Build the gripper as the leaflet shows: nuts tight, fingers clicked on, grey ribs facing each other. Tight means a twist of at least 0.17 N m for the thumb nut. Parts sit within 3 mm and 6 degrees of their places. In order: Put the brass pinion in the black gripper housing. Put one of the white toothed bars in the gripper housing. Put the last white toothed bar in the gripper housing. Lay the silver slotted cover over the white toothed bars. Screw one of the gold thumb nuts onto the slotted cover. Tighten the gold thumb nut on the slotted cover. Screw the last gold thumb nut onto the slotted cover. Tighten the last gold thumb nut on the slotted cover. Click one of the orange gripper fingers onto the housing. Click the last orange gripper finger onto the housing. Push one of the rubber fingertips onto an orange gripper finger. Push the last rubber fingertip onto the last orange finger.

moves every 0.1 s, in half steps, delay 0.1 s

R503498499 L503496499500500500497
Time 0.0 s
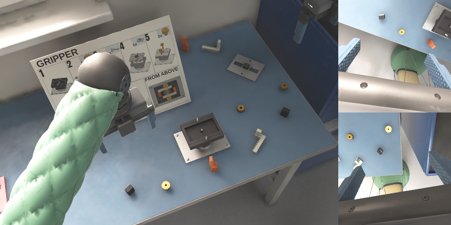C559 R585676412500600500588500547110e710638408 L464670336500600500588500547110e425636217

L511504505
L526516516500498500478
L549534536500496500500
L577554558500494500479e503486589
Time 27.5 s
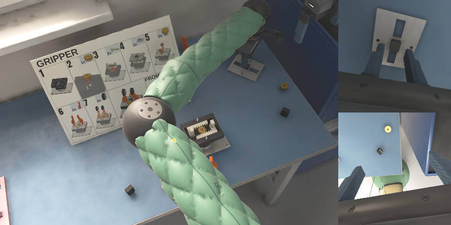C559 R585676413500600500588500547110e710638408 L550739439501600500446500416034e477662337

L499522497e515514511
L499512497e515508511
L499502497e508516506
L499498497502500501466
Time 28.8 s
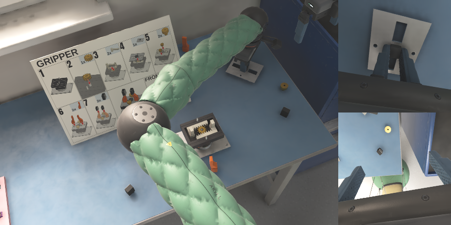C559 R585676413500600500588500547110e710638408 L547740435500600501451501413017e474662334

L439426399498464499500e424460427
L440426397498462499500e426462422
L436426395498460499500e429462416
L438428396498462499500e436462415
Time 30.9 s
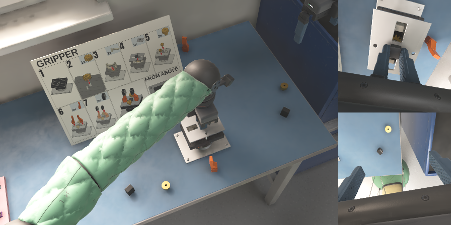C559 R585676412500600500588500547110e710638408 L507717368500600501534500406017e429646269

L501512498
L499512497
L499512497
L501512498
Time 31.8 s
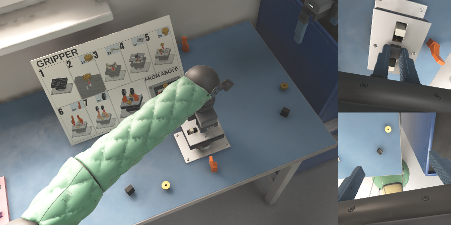C559 R585676412500600500588500547110e710638408 L507722368500600500534500406017e429648270

L501510498
L499510497
L499504497
L501500498
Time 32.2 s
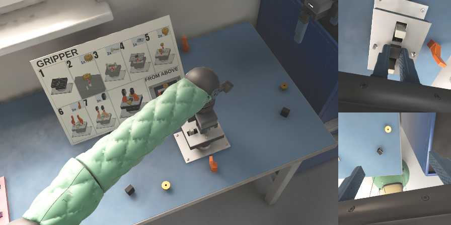C559 R585676412500600500588500547110e710638408 L507724368500600501534500406017e429649270

L501500498500498500510
L501500498500498500508
hold
hold
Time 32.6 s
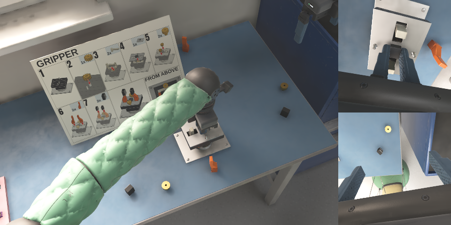C559 R585676412500600500588500547110e710638408 L506724368500600500535501406025e429649270

hold
hold
L500482496500498500500
L495466491500490500503
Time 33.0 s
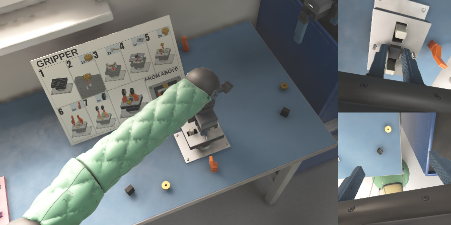C559 R585676412500600500588500547110e710638408 L506724368500600500535500406025e429649270

L486456478500470500500e498482481
L477456465500448500508e490482460
L467472452501426498500e486492445
L460488444499412497505e482502434
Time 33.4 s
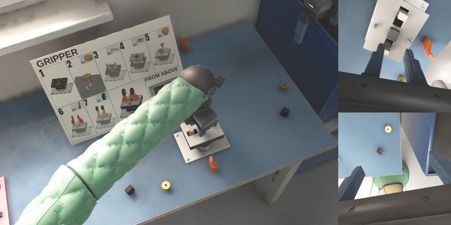C559 R585676412500600500588500547110e710638408 L503716363500600501560501420033e428645264

L456498442498408499500e485508438
L455498440497406501500e485510433
L457498440500404500500e489510433
L459500441500406500500e490510431
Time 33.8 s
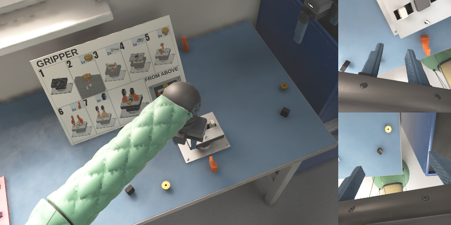C559 R585676412500600500588500547110e710638408 L493716351500600500597500476038e424646248

L458514439500404500500e491516430
L459530441500408500500e493522435
L461556442498410499500
L463572447498416499500
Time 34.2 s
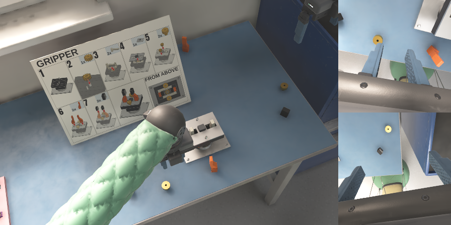C559 R585676412500600500588500547110e710638408 L483723337500600500586499550038e422651228

L473562459500434500500
L483540475500458500500
L494518489500480500500
L500504496
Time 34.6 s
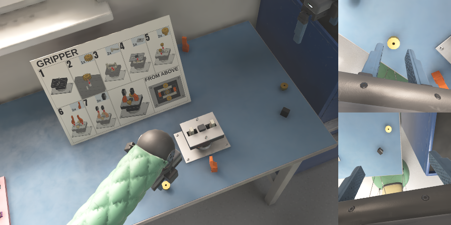C559 R585676412500600500588500547110e710638408 L479733331501600500564499576038e421656221

hold
hold
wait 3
L504496500
hold
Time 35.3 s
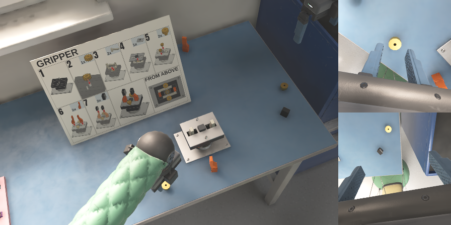C559 R585676412500600500588500547110e710638408 L479733331501600500564499577038e421656220

hold
hold
L503512499499490502500
L503528499499480502500e498504519
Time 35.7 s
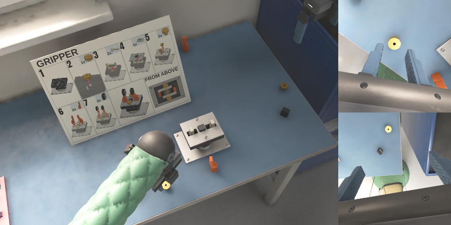C559 R585676412500600500588500547110e710638408 L479733331501600500564499577038e421656221

L502534501500484500500e498506519
L500528500e500508515
L501522498
L503512499
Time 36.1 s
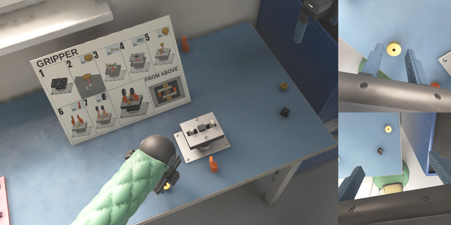C559 R585676412500600500588500547110e710638408 L479740331500600500556500583038e421657222

L503502499
L503500499500500500462
hold
hold
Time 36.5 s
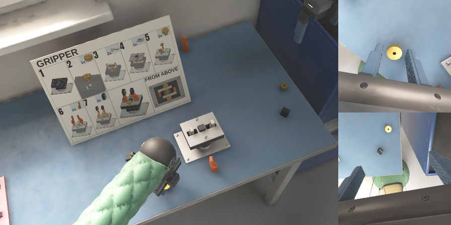C559 R585676412500600500588500547110e710638408 L479742331500600500556500583038e421658222

hold
hold
hold
L503484499
L504468500500498500500
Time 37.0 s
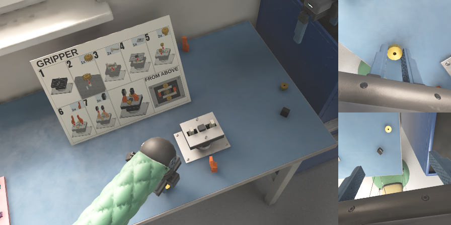C559 R585676412500600500588500547110e710638408 L479742331500600500556500583023e421658223

L514446509500490500500
L527426523499476502500
L548412544499456502500e505452575
L567410564500440500500
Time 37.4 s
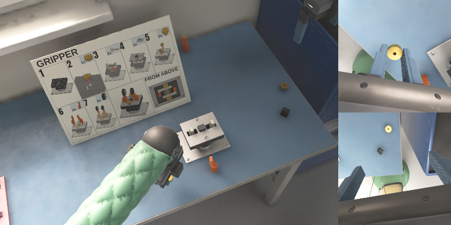C559 R585676412500600500588500547110e710638408 L484727336500600500540500591023e421652229

L579420576500428500500
L584436576500424500500e522454625
L582462575500424500500e525462622
L577486571503430499500e529474617
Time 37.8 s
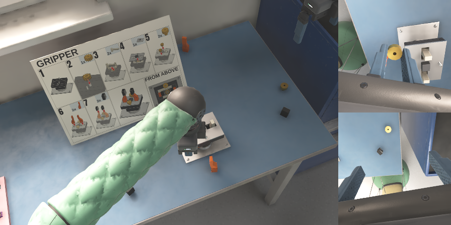C559 R585676413500600500588500547110e710638408 L501714353500600499488501599023e426641253

L558508551503448499500e526490591
L536514532502466501500
L516512514500482500500
hold
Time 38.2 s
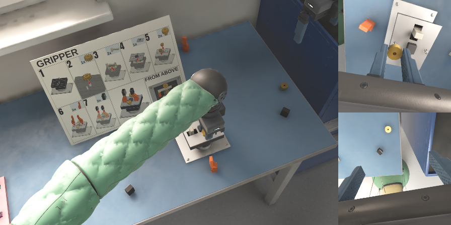C559 R585676413500600500588500547110e710638408 L510717361500600500460500592023e430639266

L500498496
hold
hold
hold
L499498497
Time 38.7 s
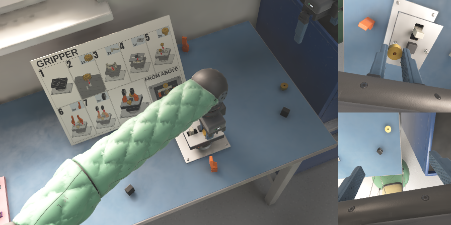C559 R585676412500600500588500547110e710638408 L510717361500600500460500592023e429640266

hold
L499498497
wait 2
L501502498
L501506498
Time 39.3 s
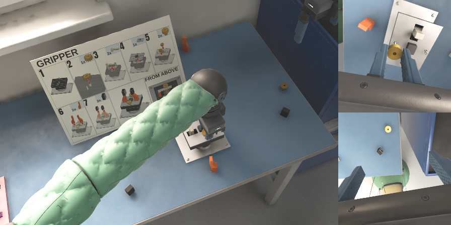C559 R585676412500600500588500547110e710638408 L510717361500600500460500592023e429640266

L499508497
L499506497503500499500
L501506498
L501506498
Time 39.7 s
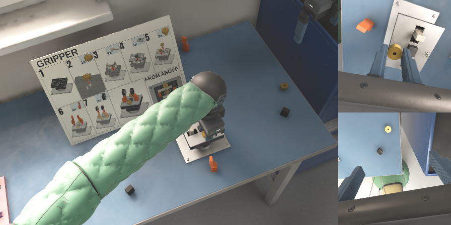C559 R585676412500600500588500547110e710638408 L510719361500600501460500592023e429641266

L501506498
hold
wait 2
L501500498
L501502498500508500500
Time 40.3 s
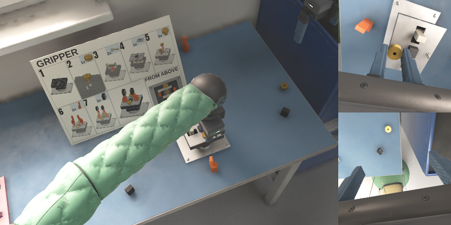C559 R585676412500600500588500547110e710638408 L510720361500600501460499592023e429642266

L499502497500546500500
L499500497500586500500e502512510
L499500497499608502500
L499500497499612502500e500512509
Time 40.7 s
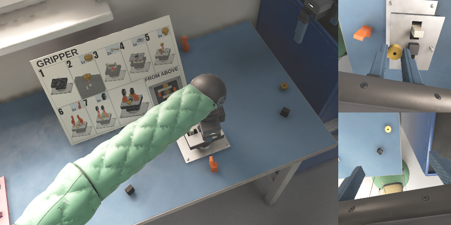C559 R585676412500600500588500547110e710638408 L510721361501600500492500600023e429643266

L499500497500614500500
L499500497500612500500e499512506
L499500497500612500500
L499500497500614500500e502510510
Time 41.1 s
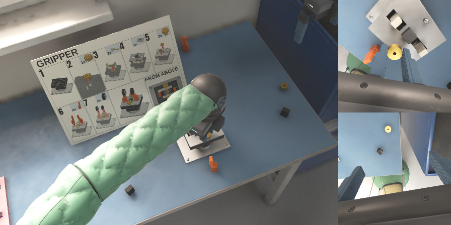C559 R585676412500600500588500547110e710638408 L510721361500600500574499567023e428645266

L499500497502612501500
L499500497502612501500
L499500497499610502500e500512509
L499500497499614502500
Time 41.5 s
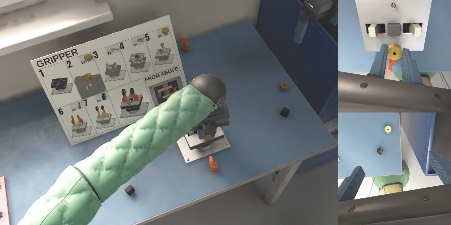C559 R585676412500600500588500547110e710638408 L510721361500600501600500501023e428647266

L499500497500612500500e501508507
L499500497502612501500
L499500497502612501500
L499500497500614500500e502510510
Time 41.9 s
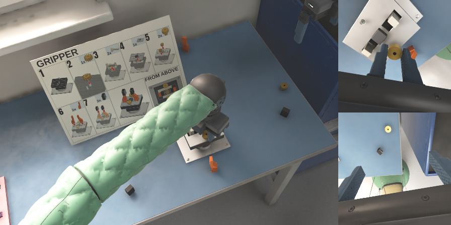C559 R585676412500600500588500547110e710638408 L510721361500600500569500428023e428648266

L499500497502612501500
L499500497502610501500
L499500497499612502500e500512509
L499500497499612502500
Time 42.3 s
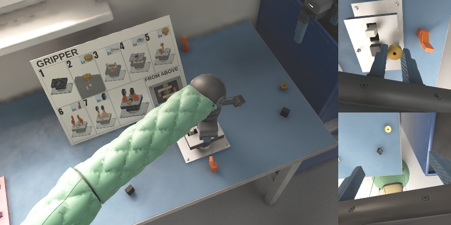C559 R585676412500600500588500547110e710638408 L510721361501600500493500400023e427650266

L499500497502612501500e503508508
L499500497500612500500
L499500497500614500500e501510507
L499500497500612500500
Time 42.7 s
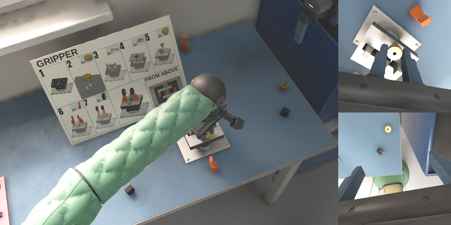C559 R585676412500600500588500547110e710638408 L510721361500600500422500437023e427651266

L499500497502612501500e501512507
L499500497502610501500
L499500497500592500500e501508507
L499500497500570500500
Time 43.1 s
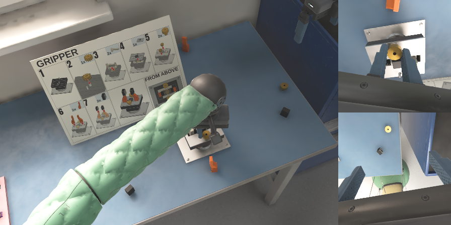C559 R585676412500600500588500547110e710638408 L510721361500600501401500514023e427652266

L499500497499540502500
hold
hold
L499500497502498501510
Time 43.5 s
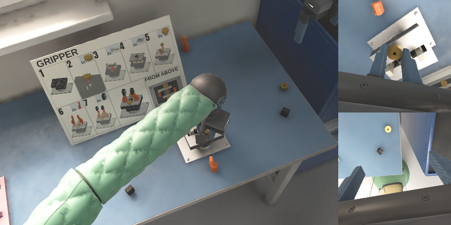C559 R585676412500600500588500547110e710638408 L510721361500600500411500545023e427652266

L499500497502498501509
hold
L501498498500500500500
L501496498500492500500
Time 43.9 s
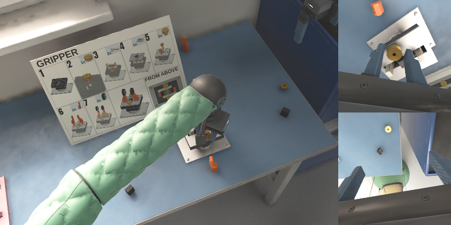C559 R585676412500600500588500547110e710638408 L510721361500600501411500545032e427653266

L501496498500454500500e503498508
L501496498500412500500
L501496498500390500500e503498508
L501496498500388500500
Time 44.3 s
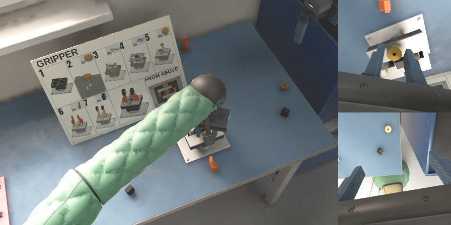C559 R585676412500600500588500547110e710638408 L510721361500600500401500514032e427652266

L501496498500386500500e503496508
L501496498500384500500
L501496498500386500500e500494504
L501498498501386498500
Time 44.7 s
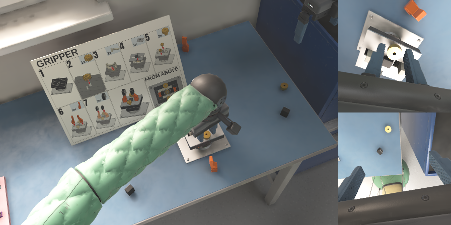C559 R585676412500600500588500547110e710638408 L510721361500600500423500436032e428651266

L501496498500386500500e501500507
L499498497500386500500e503498508
L500496500500388500500
L501498498500386500500e503496508
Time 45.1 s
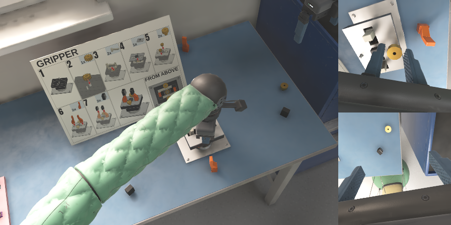C559 R585676412500600500588500547110e710638408 L510721361500600500496500400032e428649266

L501498498500386500500
L499498497500386500500e502494505
L499498497501386498500
L501496498501388498500e505496509
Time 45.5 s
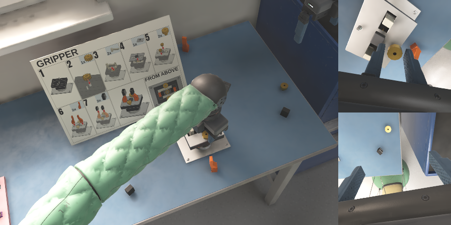C559 R585676412500600500588500547110e710638408 L510721361500600500571500430032e428647266

L501496498500388500500
L501496498500388500500e504498511
L501498498500388500500
L501498498501386498500e505496509
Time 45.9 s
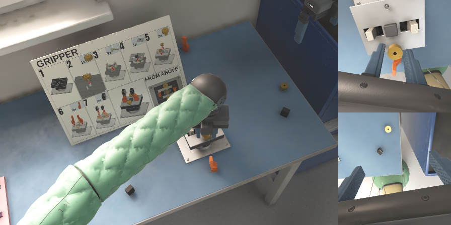C559 R585676412500600500588500547110e710638408 L510721361500600500600500506032e428646266

L501498498501386498500
L501496498500388500500e503494508
L501498498500388500500
L501498498500390500500e503494508
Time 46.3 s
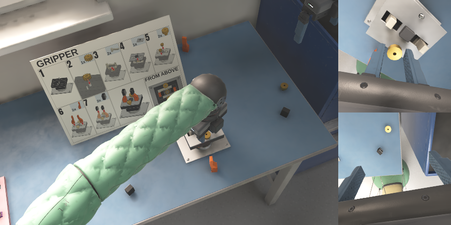C559 R585676412500600500588500547110e710638408 L510721361500600500563500578032e429644266

L499498497501408498500
L501496498501432498467
L501498498500462500500
hold
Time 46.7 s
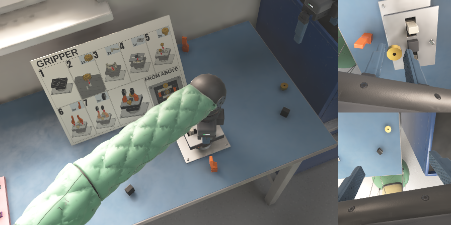C559 R585676412500600500588500547110e710638408 L510721361500600500497500600027e429643266

hold
L501498498500508500500
L501498498500546500500e501504507
L501498498500588500500
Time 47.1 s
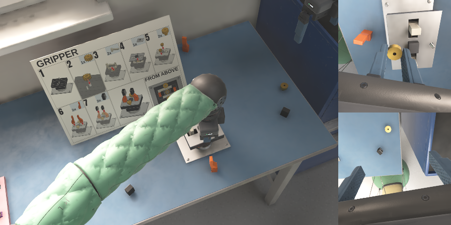C559 R585676412500600500588500547110e710638408 L510721361500600500500500600024e429643266

L501498498500608500500e499510506
L501498498500612500500
L501498498500614500500e500512509
L501498498500612500500
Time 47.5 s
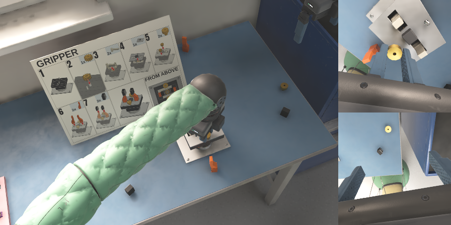C559 R585676412500600500588500547110e710638408 L510721361500600500571500570024e428645266

L499498497500612500500e499514506
L499498497500612500500
L499498497502614501500e501512507
L499498497502616501500
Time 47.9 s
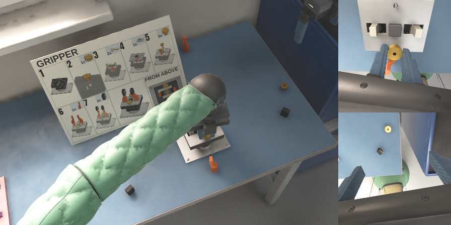C559 R585676412500600500588500547110e710638408 L510721361500600500600500506024e428646266

L499498497502612501500e501510507
L499498497499612502500
L499498497501614503500e502510510
L499498497502612501500
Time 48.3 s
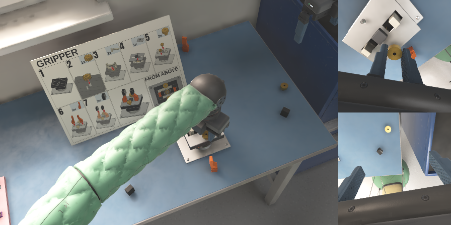C559 R585676412500600500588500547110e710638408 L510721361500600500563500422024e428648266

L499498497502612501500e500510504
L499498497501616503500
L499498497501616503500e502510510
L498498499500612500500
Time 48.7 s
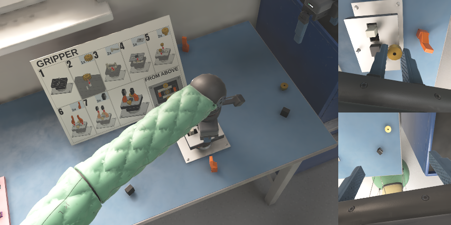C559 R585676412500600500588500547110e710638408 L510721361500600500494500400024e428649266

L498498499500614500500e501508507
L498498499500614500500
L498498499502612501500e500508504
L498498499502614501500
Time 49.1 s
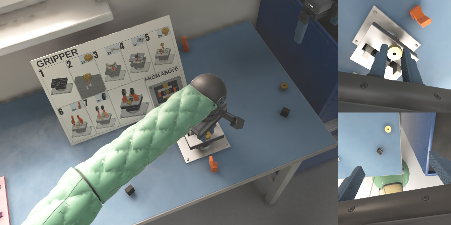C559 R585676412500600500588500547110e710638408 L510721361500600500417500445023e427651266

L498498499502612501500e500508504
L498498499502608501500
L498498499502592501500
L500498500500568500500e502506510
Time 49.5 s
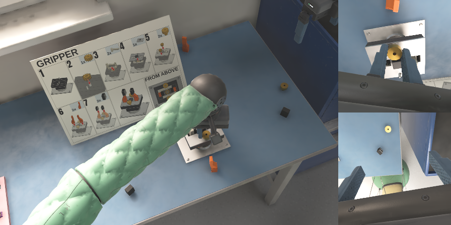C559 R585676412500600500588500547110e710638408 L510721361500600500401500514023e427652266

L500498500500540500500
hold
hold
hold
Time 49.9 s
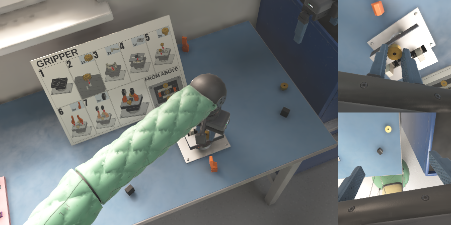C559 R585676412500600500588500547110e710638408 L510721361500600500411500545023e427652266

L499498497502500501510
L501498498502500501509
L501498498500498500500
hold
L499496497500492500500
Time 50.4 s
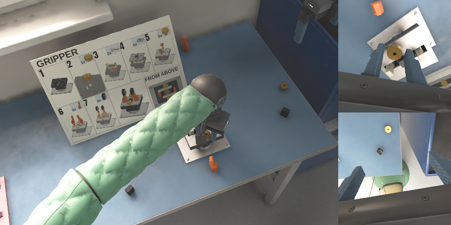C559 R585676413500600500588500547110e710638408 L510721361500600500411500545033e427652266

L501496498500454500500
L501496498500412500500e503500508
L501498498500390500500
L501496498500386500500e503496508
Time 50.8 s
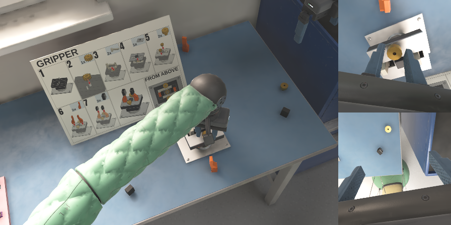C559 R585676412500600500588500547110e710638408 L510721361500600500400500503032e427652266

L501496498500388500500
L501496498500386500500e503496508
L499500497500388500500
L501498498500386500500e503498508
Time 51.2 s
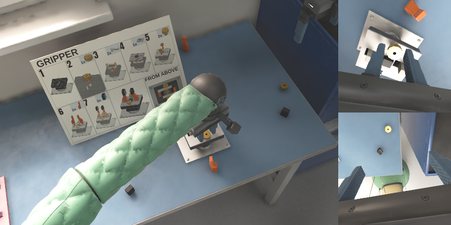C559 R585676412500600500588500547110e710638408 L510721361500600500423500436032e427651266

L501498498500386500500
L501496498500388500500e503496508
L501496498500386500500
L501496498500384500500e503496508
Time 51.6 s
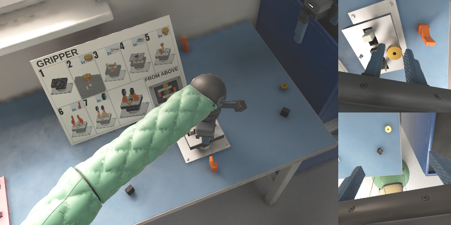C559 R585676412500600500588500547110e710638408 L510721361500600500506500400032e428649266

L499498497500386500500
L498498499500386500500e505492509
L501498498500388500500
L501496498500386500500
